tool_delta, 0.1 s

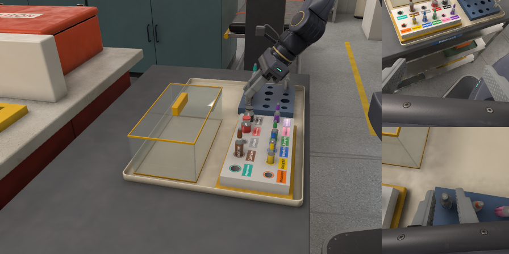R 145 418 901, -63 78 2, 3 0 100, 29. L 422 206 481, -50 66 56, 70 -7 71, 110. Camera 1287, -2 51 86, 100 4 0

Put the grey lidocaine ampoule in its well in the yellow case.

R494500507500500500500 L500500500
